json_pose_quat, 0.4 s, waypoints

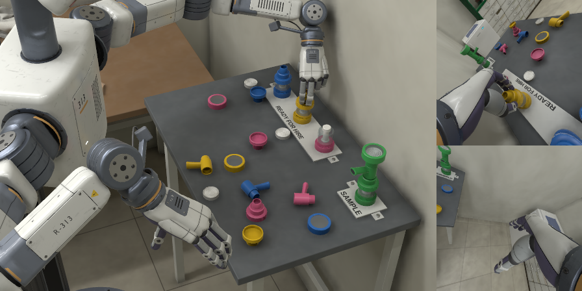R 401 -330 318, 0 0 -100, 100 0 0, 96, tips 15 -12 123, 21 106 124, 4 106 125, -13 107 122, -28 104 102. L 578 434 87, 0 -1 -100, -13 99 -1, 27, tips 15 -26 124, 24 -66 125, 7 -70 125, -10 -43 56, -22 -42 51. Base. Camera 561 -1046 1186, -11 74 -66, 99 14 -1
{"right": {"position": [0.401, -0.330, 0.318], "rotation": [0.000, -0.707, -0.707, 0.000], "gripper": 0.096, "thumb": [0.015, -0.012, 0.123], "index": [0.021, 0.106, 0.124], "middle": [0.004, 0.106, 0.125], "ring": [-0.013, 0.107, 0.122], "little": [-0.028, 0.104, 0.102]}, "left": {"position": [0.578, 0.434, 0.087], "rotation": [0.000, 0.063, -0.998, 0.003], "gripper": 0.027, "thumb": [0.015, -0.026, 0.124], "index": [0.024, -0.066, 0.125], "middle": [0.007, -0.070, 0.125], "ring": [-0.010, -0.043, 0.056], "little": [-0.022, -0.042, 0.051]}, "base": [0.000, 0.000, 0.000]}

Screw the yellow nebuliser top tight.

{"right": {"position": [0.400, -0.330, 0.319]}, "left": {"position": [0.578, 0.435, 0.087], "rotation": [0.000, 0.062, -0.998, -0.001], "gripper": 0.012, "thumb": [0.014, -0.038, 0.121], "index": [0.022, -0.062, 0.124], "middle": [0.007, -0.062, 0.122], "little": [-0.021, -0.041, 0.051]}}
